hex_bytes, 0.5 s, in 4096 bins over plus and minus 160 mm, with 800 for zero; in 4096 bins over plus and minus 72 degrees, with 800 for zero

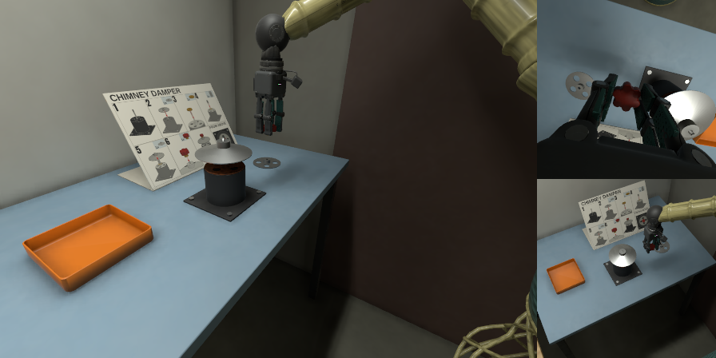R 8 185 709, 0 100 0, -57 0 -82, 40. Camera 375, 1 45 89, 100 -3 0

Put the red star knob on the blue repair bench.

883641BF980C7FFA46C1F
